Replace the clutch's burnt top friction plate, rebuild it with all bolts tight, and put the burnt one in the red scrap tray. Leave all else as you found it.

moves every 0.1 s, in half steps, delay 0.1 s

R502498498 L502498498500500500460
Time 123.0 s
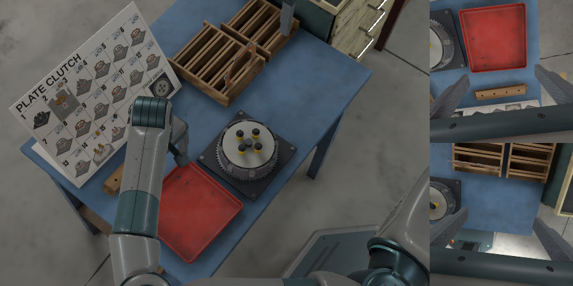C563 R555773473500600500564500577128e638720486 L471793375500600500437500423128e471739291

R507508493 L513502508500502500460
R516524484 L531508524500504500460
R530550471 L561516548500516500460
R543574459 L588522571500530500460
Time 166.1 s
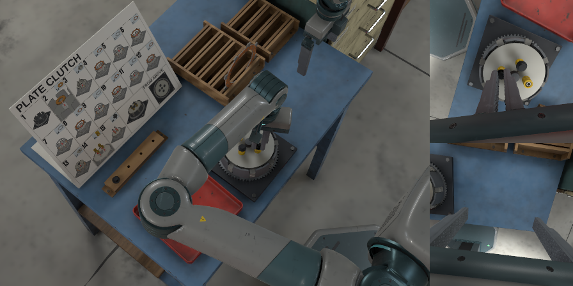C563 R568797459500600500564500577128e647729491 L529819404500600500401500515011e478752337

L500504498500466500500
L500504498500442500500
L500504498500416500500
L500504496500392500500
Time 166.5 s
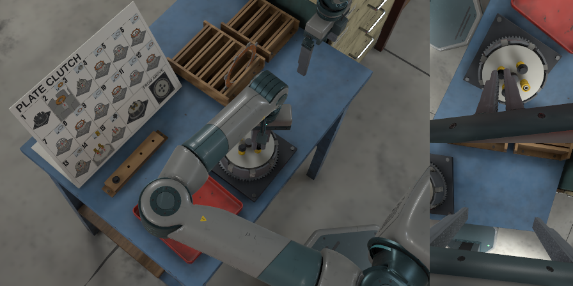C563 R568797459500600500564500577128e647729491 L529819405500600500400500493011e478751337

L502504496500376500500e500494500
L502502496500366500500
L502502498500364500500
L502500498500362498500e502490500
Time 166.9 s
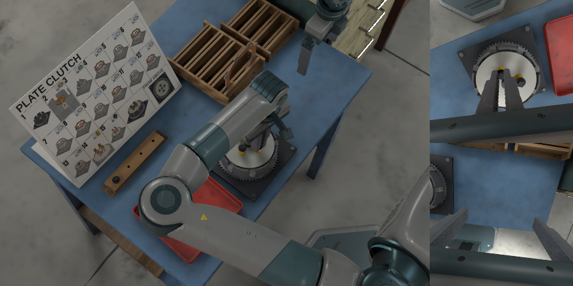C563 R568796459500600500564500577128e647729491 L529819404499600500429500429011e478750337

L502500498500362498500
L502498498500362500500
L502498498500364500500e502486500
L502498498500364500505
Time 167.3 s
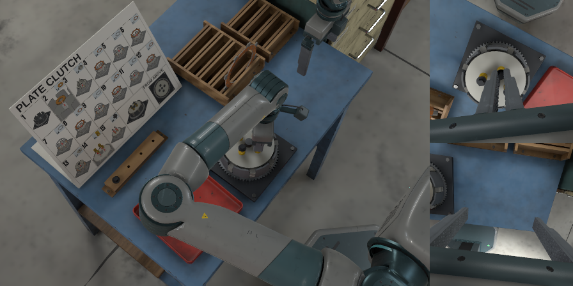C563 R568797459500600500564500577128e647729491 L529819404500600500502500400011e478748337

L502498498502364500500
L502498498502362500500e502484498
L502498498502362500500
L502498498500364500500
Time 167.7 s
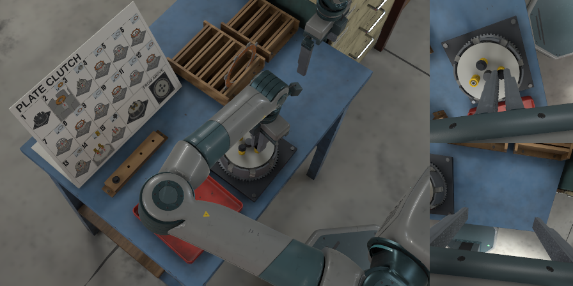C563 R568797459500600500564500577128e647729491 L529819404500600500574500432011e479745337

L502498500500364500500
L502498500500364500500e504484502
L502498500500364500500
L502498500502364500500
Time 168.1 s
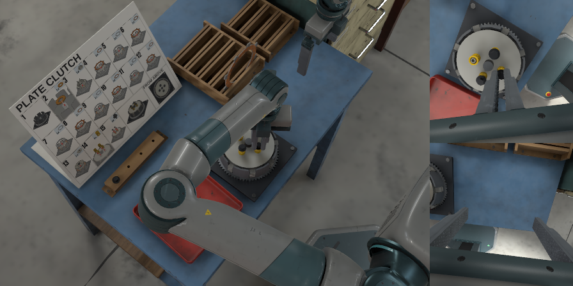C563 R568796459500600500564500577128e647729491 L529819404500600499600500506011e479742337

L500498500502364500500e504480499
L500498500500364500500
L500498500500364500500
L500498500500362500500
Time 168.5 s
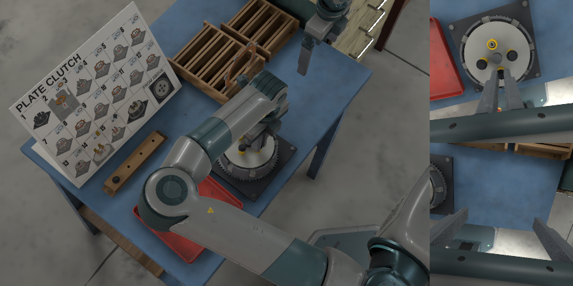C563 R568797459500600500564500577128e647729491 L529819404501600500565500576011e480738337

L500498500500362502500e508476503
L500498498500388502500
L500498498500430502500
hold
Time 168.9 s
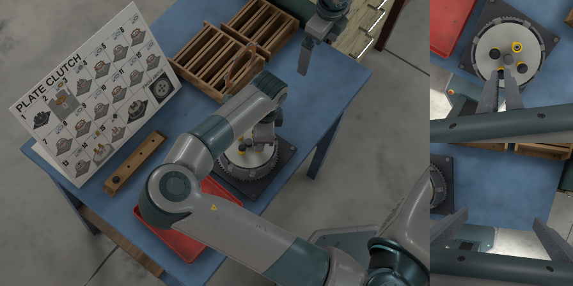C563 R568797459500600500564500577128e647730491 L530819404500600500496500600011e481735337

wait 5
L498498498
hold
hold
L498496498500514500510
L498496498500532500507
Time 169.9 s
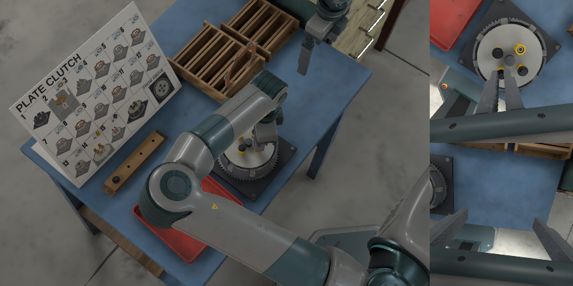C563 R568797460500600500564500577128e647730491 L529819404500600500489500599011e481734337

L498494498502570500500
L500496496502604500500
L500498496500630500500e494524501
L500498496500638500500
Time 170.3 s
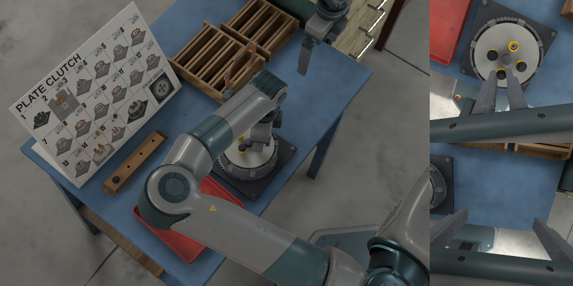C563 R568797460500600500564500577128e647730491 L529818404500600500522500597018e480736336

L500500498500640500500
L500498498500640500500e496522501
L500498498500642500500
L500498498500642500500
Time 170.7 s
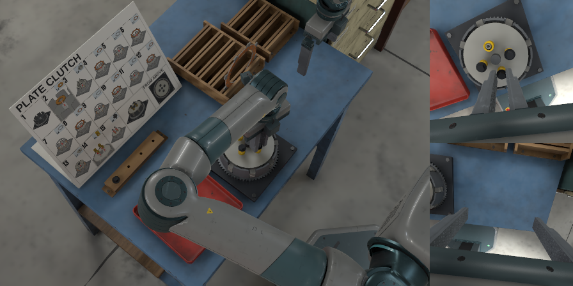C563 R568797460500600500564500577128e647729491 L529819404500600500587500550018e479740337

L500498498500640500500e496522501
L500500496500640500500
L500498498500640498500
L500500496500640498500e496516498
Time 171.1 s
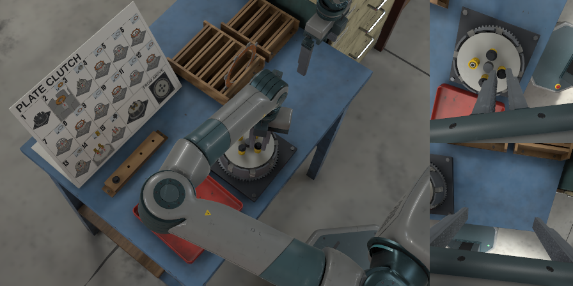C563 R568796460500600500564500577128e647729491 L529818404500600500595500470018e479743337

L500498498500640500500
L500498498500642500500
L502498498500642500500
L500500498500640500500
